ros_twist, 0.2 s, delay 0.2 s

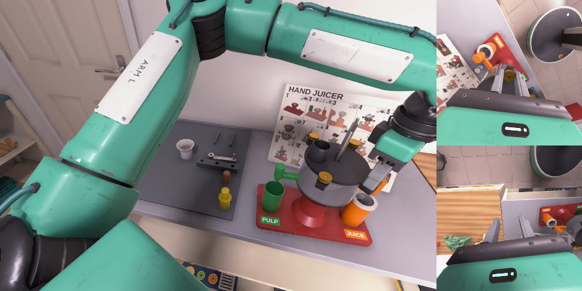R 545 -391 361, 0 0 -100, -50 87 0, 43. L 522 -54 255, 0 -1 -100, -94 33 0, 25. Base. Head 36 40. Camera 124 48 566, 62 45 -64, 59 -81 0

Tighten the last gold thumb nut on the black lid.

right_twist: {linear: {x: 0.000, y: 0.000, z: 0.000}, angular: {x: 0.00, y: 0.00, z: 0.00}}
right_gripper: {position: 0.043}
left_twist: {linear: {x: 0.000, y: 0.000, z: 0.000}, angular: {x: -0.04, y: -0.02, z: -2.22}}
left_gripper: {position: 0.015}
cmd_vel: {linear: {x: 0.000, y: 0.000}, angular: {z: 0.00}}
head: {pan: 0.00, tilt: 0.00}
